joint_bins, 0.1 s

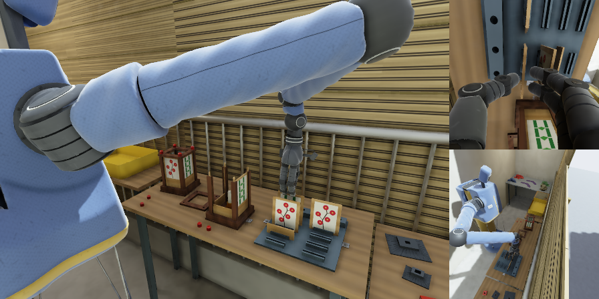R joints 114 44 -126 107 -69 14 -44, 725 -316 143, -6 -1 -100, -97 -23 6, 15, tips 0 -20 177, 15 18 178, -15 18 178. Torso joints 662. Base. Camera -55 -762 595, 67 68 -31, 70 -71 -4

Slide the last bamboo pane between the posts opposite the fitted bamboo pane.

127 128 128 128 129 127 128 27 128 128 128 128 128 128 128 128 128 128 128 128 128
